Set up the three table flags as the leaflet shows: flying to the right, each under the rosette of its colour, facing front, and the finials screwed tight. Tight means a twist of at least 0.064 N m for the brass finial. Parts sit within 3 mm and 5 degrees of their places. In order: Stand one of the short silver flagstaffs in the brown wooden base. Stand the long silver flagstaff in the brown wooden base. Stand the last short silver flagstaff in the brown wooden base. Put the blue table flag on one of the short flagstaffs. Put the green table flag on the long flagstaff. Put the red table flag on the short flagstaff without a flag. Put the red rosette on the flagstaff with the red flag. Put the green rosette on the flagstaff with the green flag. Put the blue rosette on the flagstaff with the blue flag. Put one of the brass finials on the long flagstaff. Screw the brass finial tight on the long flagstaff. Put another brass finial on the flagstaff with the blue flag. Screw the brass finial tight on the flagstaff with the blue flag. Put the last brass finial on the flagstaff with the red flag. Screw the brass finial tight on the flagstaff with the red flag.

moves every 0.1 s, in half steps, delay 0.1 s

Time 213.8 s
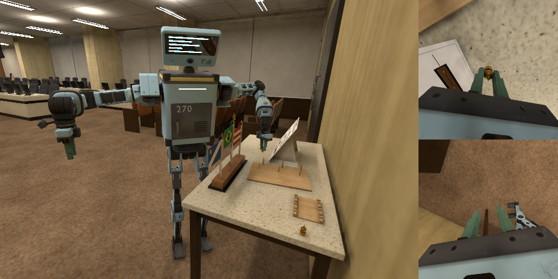C518 R355593445500600500464500593038e334542519 L602636593500600500443500582020e593529649

L498484498500498500500
L496462494500494500500
L492430490500488500500e474488534
L488406486500484500500e466486540
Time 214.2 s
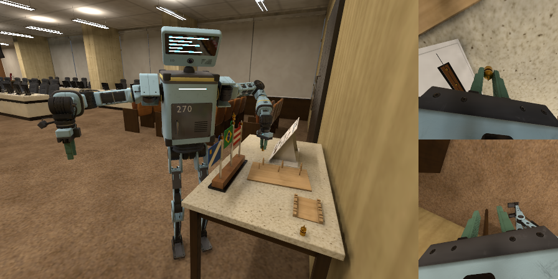C518 R355593445500600500464500593038e334542519 L601631592500600500441500581020e590528653

L486390484500482500500e464484538
L484384484500482500500e468484532
L486382484500480500500e474488526
L486382484500480500500e482492516
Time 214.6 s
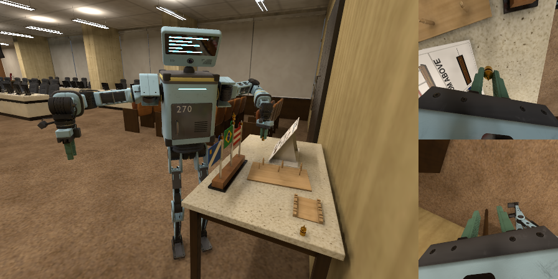C518 R355593445500600500464500593038e334542519 L598607589501600499431501572020e583524660

L486382484500482502500e490496508
L486382482500482502500e498498500
L486382482500480500500e508500490
L484384482502480500500e520498480
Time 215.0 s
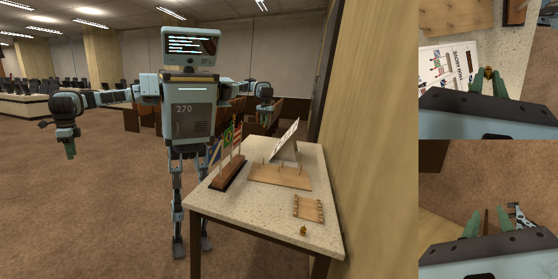C518 R355593445500600500464500593038e334542518 L595581585500600499421501561020e582524660

L482388478500480502500e528494470
L476398472500480502500e534484462
L466418458500480502500
L455440441500482502500
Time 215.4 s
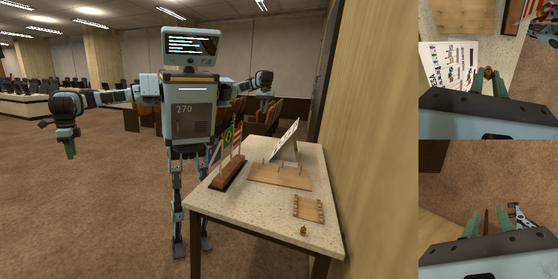C518 R355593445500600500464500593038e334542519 L592560581501600499414501551020e586522656

L443466425500482502500
L437484419500482502500
L447496433500486502500
L461500452500490500500
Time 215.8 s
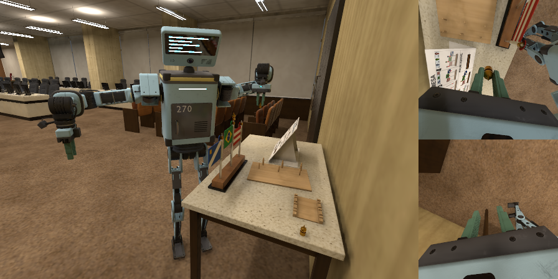C518 R355593445500600500464500593038e334542519 L581551566500600499408501538020e601524635

L468500462500492500500
L470500466500492502500e519524424
L472500466500492502500e511508436
L461498452500490500500e509498414
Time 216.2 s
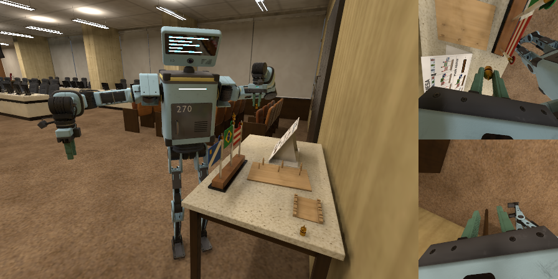C518 R355593445500600500464500593038e334542519 L573551557500600500405500532020e609532615

L441500427500486500500e505494378
L427500409500484500500e496480362
L423498405500482500500e483460374
L421498405498480500500e473442390
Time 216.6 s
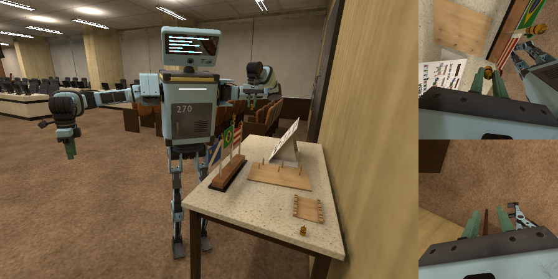C518 R355593445500600500464500593038e334542519 L562551542500600500403500523020e610530591

L423500405498480500500e463432402
L423500405498482502500e455446401
L423498405498482502500e447466397
L423502405498480502500e441480399
